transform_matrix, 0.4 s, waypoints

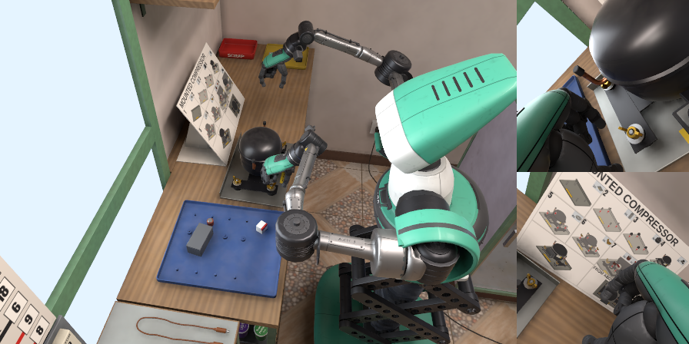R 486 -477 1039, -1 0 -100, 100 0 -1, 30, tips 15 16 125, 15 78 125, 6 44 74, -10 40 66, -21 39 59. L 437 -136 893, 2 9 -100, -100 9 -1, 30, tips 15 -15 124, 15 -78 126, 6 -43 73, -10 -40 65, -21 -39 59. Base. Camera 375 719 1848, 9 -68 -73, -99 -14 0
right matrix: -0.001 1.000 -0.009 0.486 1.000 0.002 0.004 -0.477 0.004 -0.009 -1.000 1.039; gripper: 0.030; thumb: 0.015 0.016 0.125; index: 0.015 0.078 0.125; middle: 0.006 0.044 0.074; ring: -0.010 0.040 0.066; little: -0.021 0.039 0.059
left matrix: -0.086 -0.996 0.022 0.437 -0.992 0.087 0.088 -0.136 -0.090 -0.014 -0.996 0.893; gripper: 0.030; thumb: 0.015 -0.015 0.124; index: 0.015 -0.078 0.126; middle: 0.006 -0.043 0.073; ring: -0.010 -0.040 0.065; little: -0.021 -0.039 0.059
base: 0.000 0.000 0.000

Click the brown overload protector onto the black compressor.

right matrix: -0.001 1.000 -0.009 0.486 1.000 0.001 0.003 -0.477 0.003 -0.009 -1.000 1.039; gripper: 0.031; thumb: 0.015 0.015 0.125
left matrix: -0.308 -0.944 0.123 0.517 -0.913 0.329 0.240 -0.068 -0.267 -0.039 -0.963 0.894; gripper: 0.031; thumb: 0.015 -0.014 0.125; index: 0.015 -0.079 0.126; middle: 0.006 -0.043 0.074; ring: -0.010 -0.040 0.066; little: -0.021 -0.039 0.060
